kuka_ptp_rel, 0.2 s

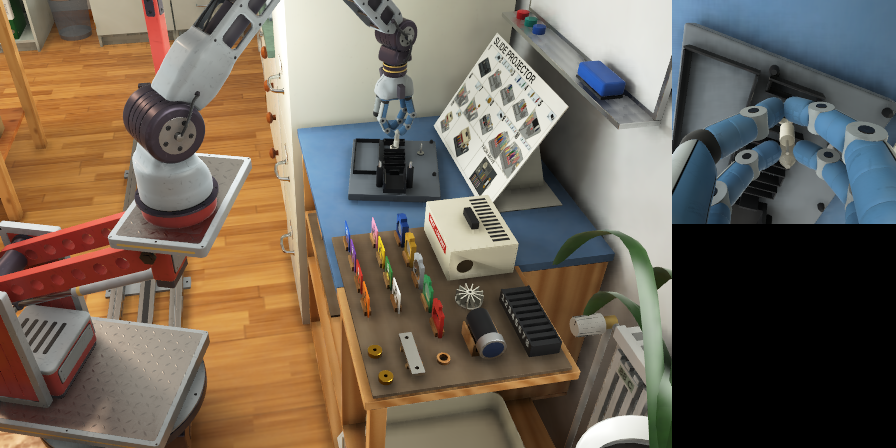R joints -47 42 95 -3 44 20, 698 428 81, 2 -3 -100, 88 47 0, 0, tips 18 -6 146, 18 7 147, -18 15 147, -18 -10 147. Torso joints 412. Base. Camera 821 -1080 924, -14 78 -61, 99 17 -1

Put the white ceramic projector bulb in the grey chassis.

PTP_REL {A1 -1.75, A2 0.71, A3 -0.77, A4 -3.40, A5 0.84, A6 1.44}
